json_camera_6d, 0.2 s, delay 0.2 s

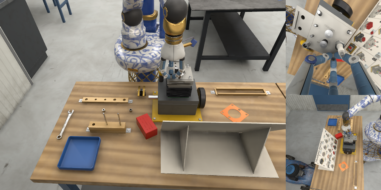R 113 -81 759, 5 71 70, -6 70 -71, 8, tips 0 -11 146, 10 5 146, -11 7 146. Base. Camera 1450, -4 -71 -70
{"arm": {"position": [0.113, -0.081, 0.759], "rotation": [0.997, 0.005, -0.080, -0.061, 0.701, -0.711], "gripper": 0.008, "thumb": [0.000, -0.011, 0.146], "index": [0.010, 0.005, 0.146], "middle": [-0.011, 0.007, 0.146]}, "base": [0.000, 0.000, 0.000]}

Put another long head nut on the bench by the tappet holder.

{"arm": {"position": [0.112, -0.100, 0.741], "rotation": [0.997, 0.005, -0.080, -0.060, 0.701, -0.711], "gripper": 0.000, "thumb": [0.000, -0.001, 0.140], "index": [-0.005, -0.003, 0.137], "middle": [0.003, -0.002, 0.137]}, "base": [0.000, 0.000, 0.000]}
